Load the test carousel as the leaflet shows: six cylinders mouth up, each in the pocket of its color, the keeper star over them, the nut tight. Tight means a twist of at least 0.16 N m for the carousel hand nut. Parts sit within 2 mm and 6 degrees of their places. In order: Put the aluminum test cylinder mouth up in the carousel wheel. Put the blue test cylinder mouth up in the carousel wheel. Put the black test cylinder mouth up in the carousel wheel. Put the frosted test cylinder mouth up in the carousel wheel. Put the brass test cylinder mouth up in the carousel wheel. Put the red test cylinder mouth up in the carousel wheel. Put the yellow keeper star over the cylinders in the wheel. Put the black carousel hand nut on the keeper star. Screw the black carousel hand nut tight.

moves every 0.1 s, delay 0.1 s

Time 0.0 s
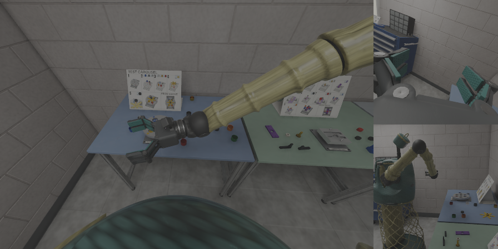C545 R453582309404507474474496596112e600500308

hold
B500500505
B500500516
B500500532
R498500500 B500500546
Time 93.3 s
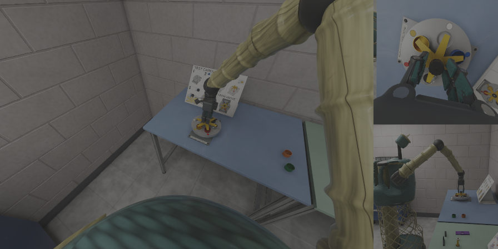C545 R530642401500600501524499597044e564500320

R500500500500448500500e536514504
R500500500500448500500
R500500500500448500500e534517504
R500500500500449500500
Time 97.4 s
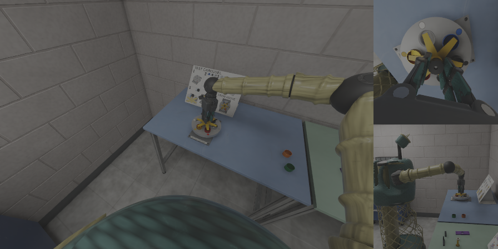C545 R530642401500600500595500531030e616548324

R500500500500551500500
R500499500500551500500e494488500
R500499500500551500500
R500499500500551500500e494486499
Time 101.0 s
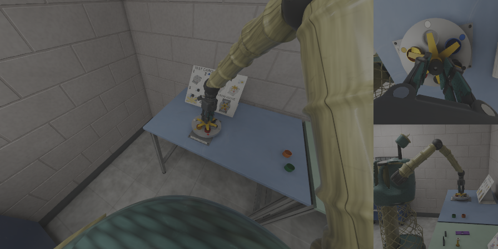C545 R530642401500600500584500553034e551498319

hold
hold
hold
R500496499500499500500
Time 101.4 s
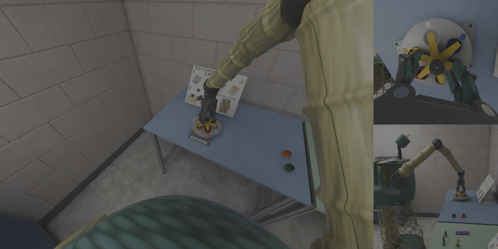C545 R530642401500600500585499552070e551498319

R500488499500497500500
R502478499500494500500
R508468498500491500500e517483486
R515465496501488500500
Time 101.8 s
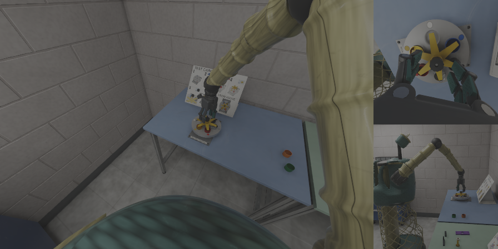C545 R531635401500600501582499558070e554493315

R524469494504486500500
R528475492505486500500
R529478491505486500500e533482478
R527481493505488500500e532486479
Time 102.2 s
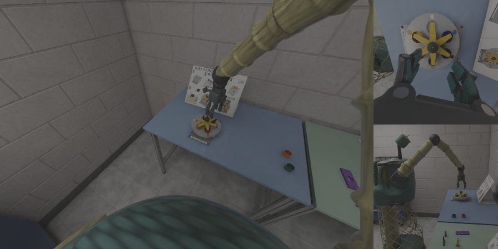C545 R541623398500600507568495573070e567484305

R521487495504491500500
R513491497503494500500
R505496498
hold
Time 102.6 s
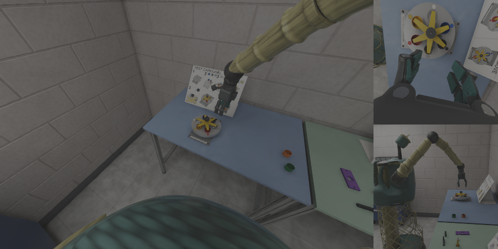C545 R549617396498599512559491581070e573481301

hold
hold
hold
hold
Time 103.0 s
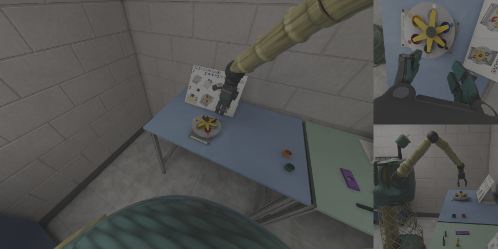C545 R549617396498599512558491581070e574480300

hold
hold
hold
hold
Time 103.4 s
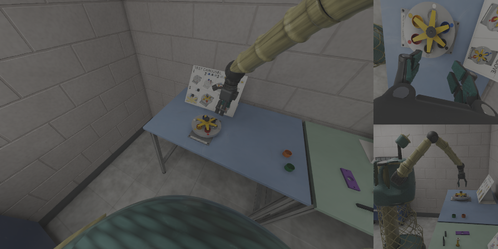C545 R549617396498599512558491581070e574480300

done
